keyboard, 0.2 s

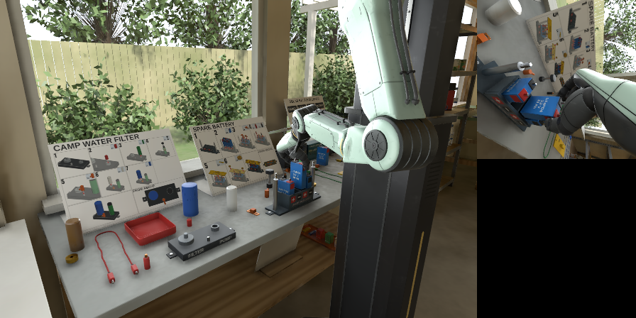R 215 328 1032, 47 79 39, -64 0 76, 32, tips 20 22 148, 19 91 150, 8 54 76, -13 52 67. Base. Camera 481, 0 28 96, 100 1 0

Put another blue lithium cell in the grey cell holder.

> f3 s1 x15
